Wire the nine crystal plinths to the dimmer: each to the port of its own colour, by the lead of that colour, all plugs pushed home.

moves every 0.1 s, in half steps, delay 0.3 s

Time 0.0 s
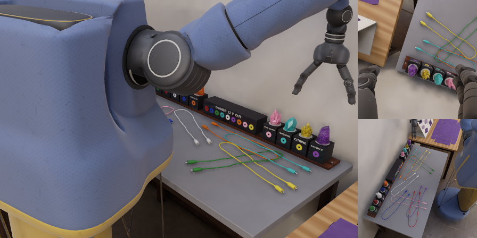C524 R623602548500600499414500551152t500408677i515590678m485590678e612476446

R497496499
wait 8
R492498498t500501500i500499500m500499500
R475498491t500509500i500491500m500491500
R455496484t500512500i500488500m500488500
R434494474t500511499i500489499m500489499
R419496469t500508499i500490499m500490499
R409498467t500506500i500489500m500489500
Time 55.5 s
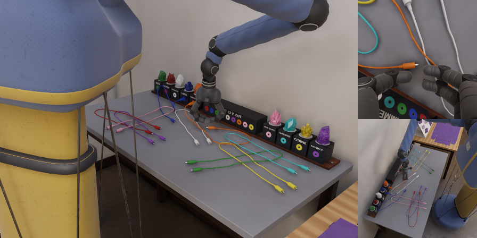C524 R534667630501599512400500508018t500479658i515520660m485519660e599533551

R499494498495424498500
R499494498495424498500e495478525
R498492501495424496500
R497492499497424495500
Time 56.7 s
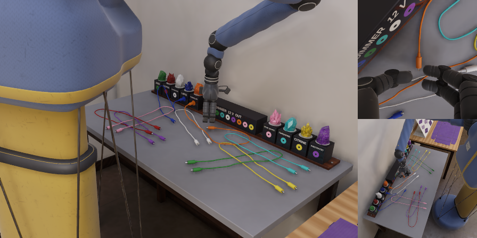C524 R535665628499600500499500400018t500479658i515520660m485519660e597519563

R499502498
hold
hold
hold
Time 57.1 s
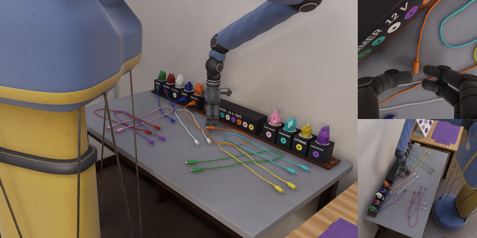C524 R537668627499600500502500400018t500479658i515520660m485519660e597520562

hold
R499498498
R501496497
hold
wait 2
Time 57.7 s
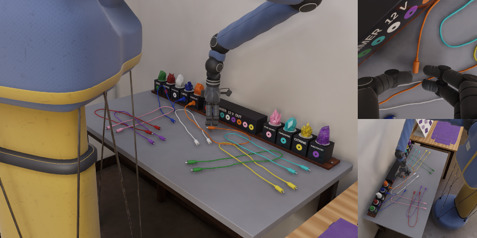C524 R537668627499600500502500400018t500479658i515520660m485519660e598520562

R507508501502502499500
R516518505501504497500
R518528504499506498500e496512502
R514532504e495516503
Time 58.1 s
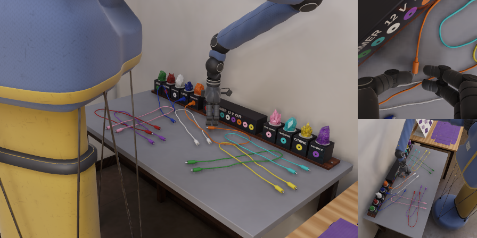C524 R538668627500600500501500400018t500479658i515520660m485519660e598521562

R508526502502502499500e495514503
R500516500
R497506499
R496500497
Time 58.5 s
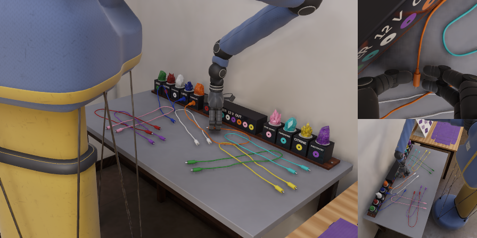C524 R541675628500600500498500400018t500479658i515520660m485519660e597523562

hold
hold
Rt500504501i500496501m500497501
Rm500496501
R497498499t500504500i500495500
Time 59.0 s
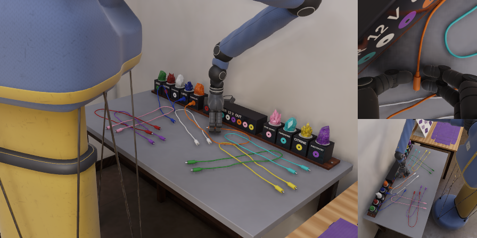C524 R541676628500600500498500400017t500479658i515519660m485519659e596524563

Rt500504500i500495500m500495500
Rt500501500i500495500m500495500
Rt500498500i500495500m500501500
Ri500495500m500501500
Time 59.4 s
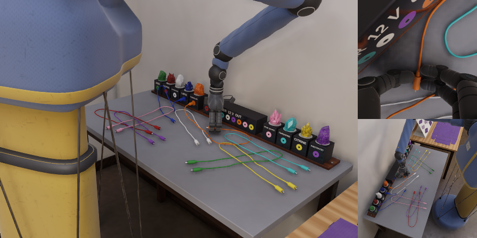C524 R541676628500600500498500400008t500484659i515514660m485515660e596524563

Ri500495500
Rt500504498i500497498m500497499
Rt500514493i500491494m500489495
Rt500521487i500485490m500483491
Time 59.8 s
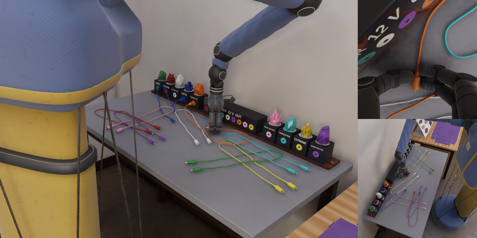C524 R541676628500600500498500400008t500482659i515510660m485515660e596524563

Rt500522486i500483489m500481490
Rt500521486i500482489
Rt500519488i500484490m500483491
Rt500521486i500482489m500481489
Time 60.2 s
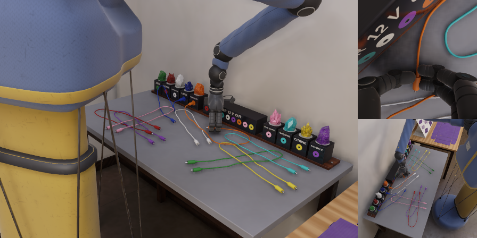C524 R541676628500600500498500400003t500486657i515509659m485513659e596524563

hold
Rt500520487i500483490m500482490
Ri500482490
Rt500521486i500481489m500481489
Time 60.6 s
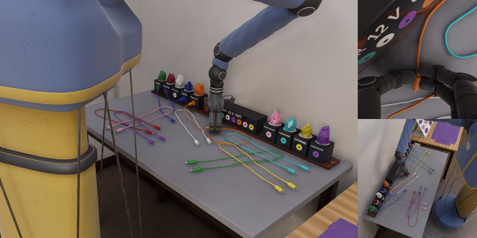C524 R541676628500600500498500400003t500486657i515509659m485513660e596524563

hold
hold
R497480499
R497458499500504500500
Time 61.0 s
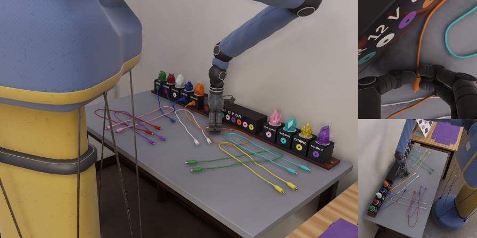C524 R541676628500600500498500400002t500486657i515509660m485513660e596524563

R499442498497522499500t500518488i500484490m500483490
R500436496496544500500t500515491i500486492m500485492
R503442494494562501500t500517489i500485491m500484491
R505450493494572501500t500519488i500483490m500482490e510486485
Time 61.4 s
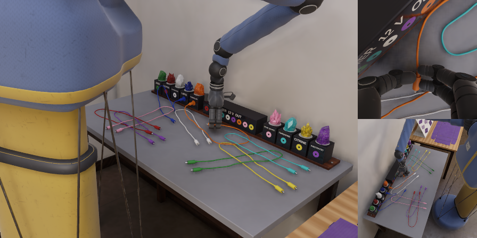C524 R541671628500600500494500400002t500486657i515509660m485513660e597522562

R507458492492576502500t500521485i500481488m500480488
R509460488493578504500
R512466484493576504500
R515472478494576506500
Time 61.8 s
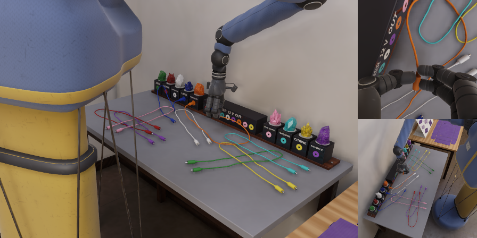C524 R543658627498600496442495419002t500486658i515509660m485513660e601517557

R518478474496578505500e520500448
R521486472497576506500e521496443
R524492473498576508500
R525498471498576508500
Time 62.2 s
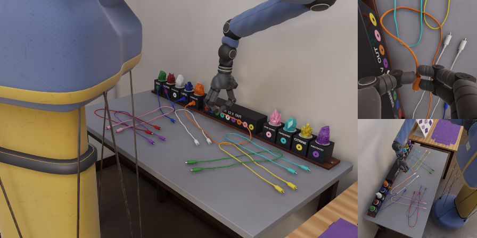C524 R546652623492600494410491458002t500486658i515509660m485513660e604518549

R525504471499576507500
R527512474501576506500
R529526482501574506500
R527538490504570507500e505518447
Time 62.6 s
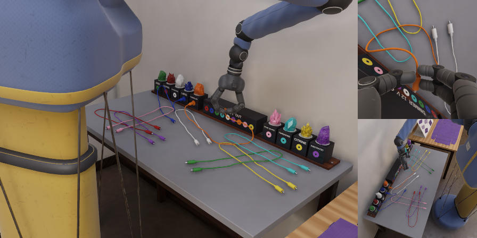C524 R552652617484599500404485522002t500486658i515509660m485513660e610518531

R520544503505548504500e500518475
R516546512503524501500
R508538514
R503524510
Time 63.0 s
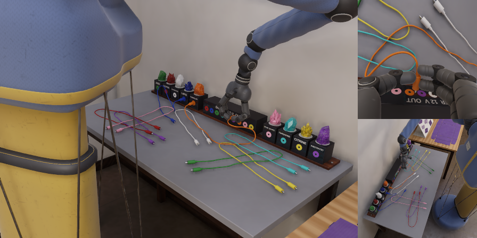C524 R558659615483598509425481563002t500486658i515509660m485513660e611521521

R500510504t500520486i500482489m500481489
Rt500517489i500485491m500484491
Rt500516491i500486492m500485492
hold
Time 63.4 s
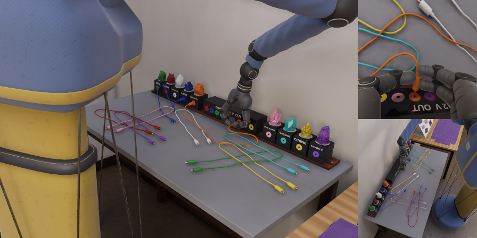C524 R560667618483598511429480568002t500486658i515509660m485513660e610525523

R497496499500502500500
hold
hold
R500498500
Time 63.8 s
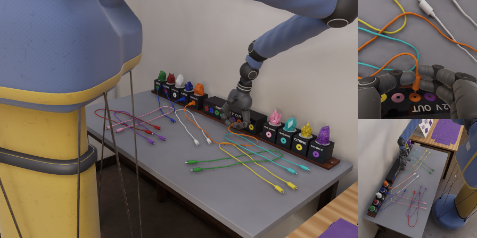C524 R560666617483598511429480568003t500486658i515509660m485513661e610525523

R503496505501502502500
R508496511
R514496513500502500500
R515496515
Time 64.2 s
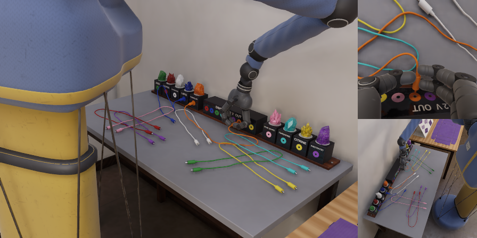C524 R560667618483598511430480568003t500486658i515509660m485513661e610525523

R516496517
R517496516t500518488i500484490m500483490
R514496513t500520487i500482489m500481489
Rt500522484i500480487m500479487
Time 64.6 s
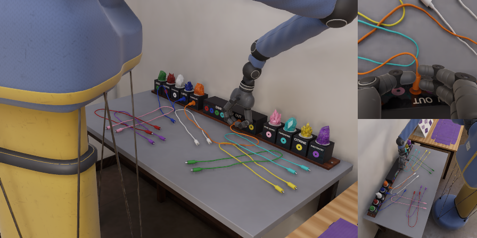C524 R562666621482598511431479569003t500486658i515509660m485513661e609526524

hold
Rt500522485
R512494509
hold
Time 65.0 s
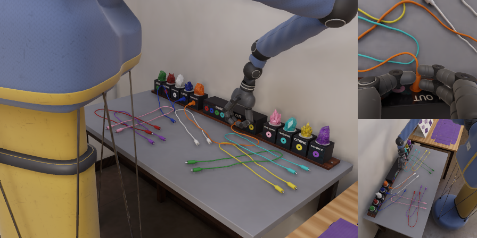C524 R563667621482598511430480569002t500486658i515509660m485513661e609526525

R510494510
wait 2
R506494506
R502494504i500481488m500480488
Rt500515489i500487491m500486491
Rt500503496i500500497m500497496
Rt500494500i500509499m500505499
Rt500493501i500510500m500506499
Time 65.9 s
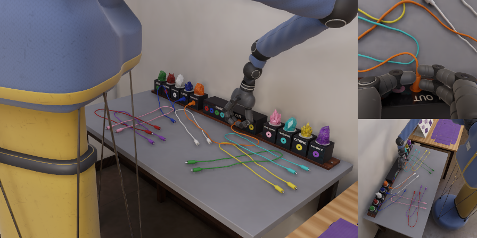C524 R563667621482598511431479569002t500486658i515509660m485513661e609526524

Rt500493502i500510501m500506500
Rt500496501i500504501m500505501
Rt500499500m500504501
R496492497t500501500m500503501
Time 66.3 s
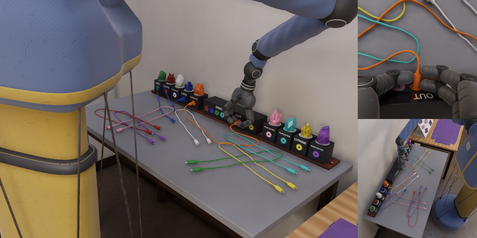C524 R564666622482598511431479569014t500480658i515517660m485517659e609526525

R492480489
R484468479500496500500
R478462471500476500500m500499500
R472462470499454498500m500498500
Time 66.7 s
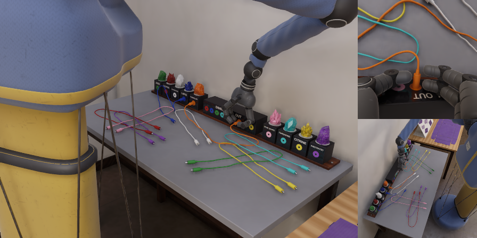C524 R563665621483598512431479569019t500479659i515520660m485521660e610525523

R471468472499438498500
R472478479499428498500e498482530
R471484479498422496500
R474486482498424496500
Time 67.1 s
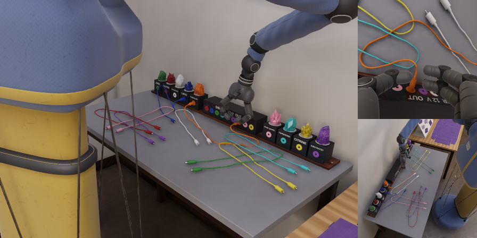C524 R559658615481598508416480550018t500479659i515520660m485520660e611522521

R474488482499424498500
R474490482501424497500
R473492483501424497500e492490543
R474492485501424497500e491486546
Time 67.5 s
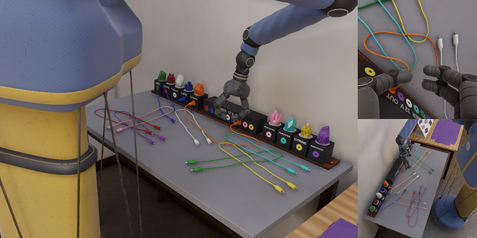C524 R553655611482598496402482495018t500479659i515520660m485520660e610519528

R475494484501424497500
R473496483501424497500
R474496485501426497500
R474496485502426499500
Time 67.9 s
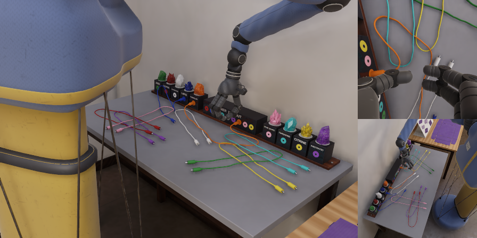C524 R549654607488599489421484441018t500479659i515520660m485520660e609516537

R475496484502424499500e491492530
R475498484502422499500e491490530
R473498487503424501500e493492524
R474500485503424501500
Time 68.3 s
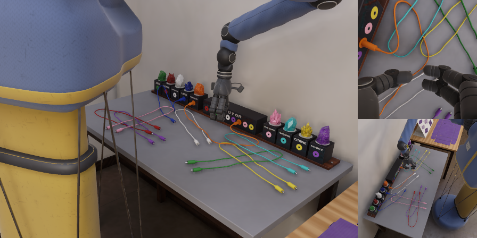C524 R544654603497599486467485407018t500479659i515520660m485520660e606516544

R474500482502424499500
R474500482502424499500
R475500484501426502500
R474500485501424502500e498496508
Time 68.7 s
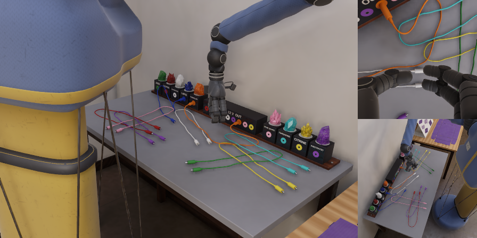C524 R538654600504599488525487404018t500479659i515520660m485520660e604514550

R473502483501424502500e498496508
R470504482501426502500e501500502
R471506479501424502500e500502500
R469506480501424502500
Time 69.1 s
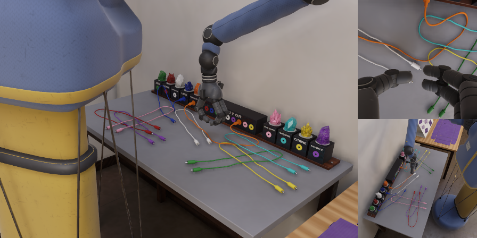C524 R533655597509599493574489434018t500479659i515520660m485520660e603514553

R468510479499424503500
R465516478499428503500
R468528479501448502500
R472538481500468500500
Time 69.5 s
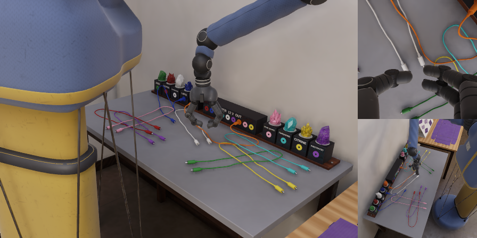C524 R527657593509600499599490486018t500479659i515520660m485520660e602514555

R483536489500486500500e495522503
R494528497e496516497
R499514498e502506492
hold
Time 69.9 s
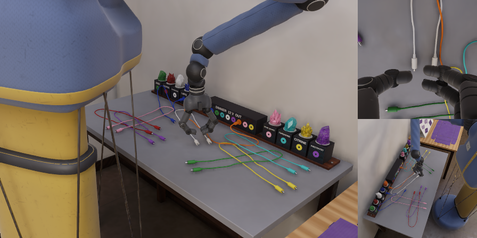C524 R521664589509600502597491521018t500479659i515520660m485520660e600519557

hold
hold
R492506511500496500500
R487516523500494500500
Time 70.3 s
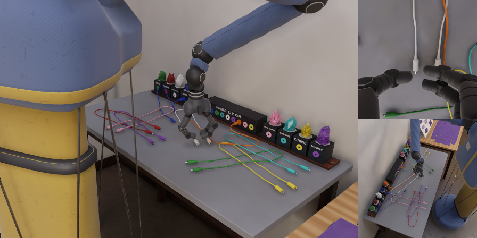C524 R521667589508600502597491521018t500479659i515520660m485520660e600521558

R488526525500494500500
R491532521500494500500
R495528512
R496520502t500504500i500496500m500496500
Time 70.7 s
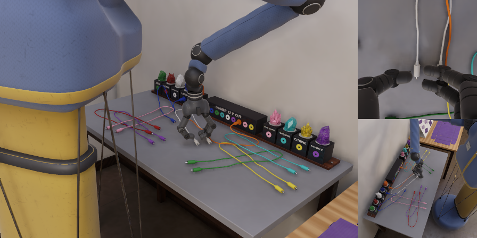C524 R520671593508600502597492525018t500479659i515520660m485520660e597523561

Rt500505500i500495500m500495500
R497500499i500495500m500495500
Rt500503500i500495500m500495500
Rt500498500i500495500m500499500
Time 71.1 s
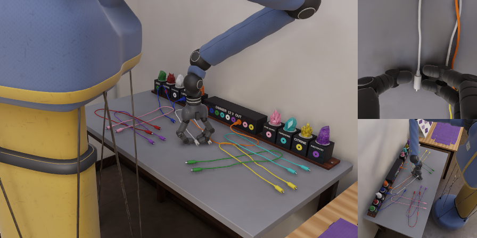C524 R519676595508600502596492526012t500482659i515517660m485517660e596527562

Ri500495500
Ri500495500
Rt500500501i500499499m500499499
Rt500509496i500494496m500492496
